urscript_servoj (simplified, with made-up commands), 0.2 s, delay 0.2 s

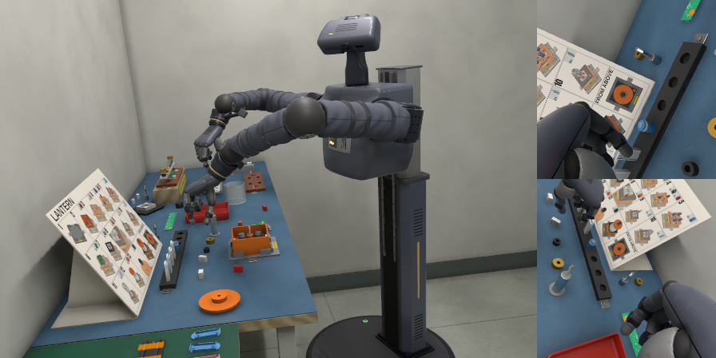R joints 122 82 -114 127 84 -59 23, 451 -289 191, 0 0 -100, 91 42 0, 14, tips 15 27 124, 16 68 125, 6 43 74, -10 40 66, -22 39 60. L joints 102 13 -113 95 56 -55 53, 585 -28 103, 22 25 -94, -77 64 -1, 13, tips 15 -27 125, 15 -67 126, 7 -43 72, -10 -41 64, -21 -38 58. Torso joints 636. Base. Camera 904 1241 555, -38 -89 -26, -91 41 -9
right: servoj([2.1340, 1.4342, -1.9939, 2.2232, 1.4712, -1.0293, 0.3977])
right: rq_move(219)
right: set_thumb([0.015, 0.027, 0.124])
right: set_index([0.016, 0.068, 0.125])
right: set_middle([0.006, 0.043, 0.074])
right: set_ring([-0.010, 0.040, 0.066])
right: set_little([-0.022, 0.039, 0.060])
left: servoj([1.7839, 0.2283, -1.9725, 1.6567, 0.9831, -0.9686, 0.9196])
left: rq_move(220)
left: set_thumb([0.015, -0.027, 0.125])
left: set_index([0.015, -0.067, 0.126])
left: set_middle([0.007, -0.043, 0.072])
left: set_ring([-0.010, -0.041, 0.064])
left: set_little([-0.021, -0.038, 0.058])
set_torso([0.636])
set_base([0.000, 0.000, 0.0000])

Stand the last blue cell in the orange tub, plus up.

right: servoj([2.1348, 1.4337, -1.9932, 2.2240, 1.4720, -1.0300, 0.3988])
right: rq_move(218)
right: set_index([0.015, 0.067, 0.125])
right: set_little([-0.021, 0.039, 0.059])
left: servoj([1.6924, -0.0388, -1.9376, 1.2088, 1.0640, -1.0847, 0.9361])
left: rq_move(219)
left: set_middle([0.006, -0.044, 0.075])
left: set_ring([-0.010, -0.040, 0.066])
left: set_little([-0.021, -0.039, 0.060])
set_base([0.000, 0.000, 0.0001])
